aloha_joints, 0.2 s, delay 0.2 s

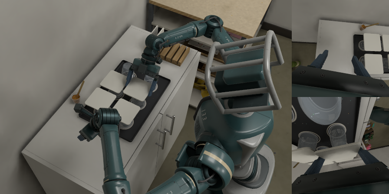R joints 88 46 -83 107 -68 62 147, 440 -53 905, -1 64 -77, -100 -1 1, 101. L joints 133 64 -114 119 -88 73 44, 469 261 990, 50 -9 -86, -17 -99 0, 76. Torso joints 264. Base. Camera 26 707 2002, 27 -54 -80, -88 -48 3
[2.327, 1.124, -1.997, 2.071, -1.529, 1.267, 0.765, 0.69, 1.541, 0.796, -1.448, 1.864, -1.195, 1.083, 2.559, 0.91, 0.264, 0.000, 0.000, 0.000]

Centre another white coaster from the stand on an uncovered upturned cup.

[2.327, 1.124, -1.997, 2.071, -1.529, 1.266, 0.765, 0.69, 1.511, 0.788, -1.466, 1.867, -1.225, 1.050, 2.557, 1.00, 0.264, 0.000, 0.000, 0.000]
